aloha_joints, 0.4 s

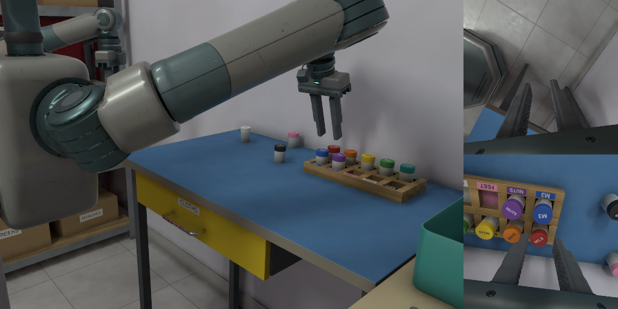R joints 121 33 -119 92 101 -69 54, 719 -215 885, 31 -1 -95, -1 100 -1, 40. L joints 119 77 -94 123 109 -106 -2, 422 432 907, 0 0 -100, 77 64 0, 30. Torso joints 486. Base. Camera -170 -836 1155, 63 72 -30, 75 -66 1
[2.078, 1.345, -1.642, 2.144, 1.902, -1.857, -0.034, 0.23, 2.109, 0.580, -2.069, 1.606, 1.755, -1.202, 0.935, 0.32, 0.486, 0.000, 0.000, 0.000]

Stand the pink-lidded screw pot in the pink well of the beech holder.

[2.078, 1.346, -1.641, 2.145, 1.903, -1.856, -0.033, 0.23, 2.037, 0.361, -2.023, 1.383, 1.797, -1.213, 0.942, 0.35, 0.486, 0.000, 0.000, 0.000]
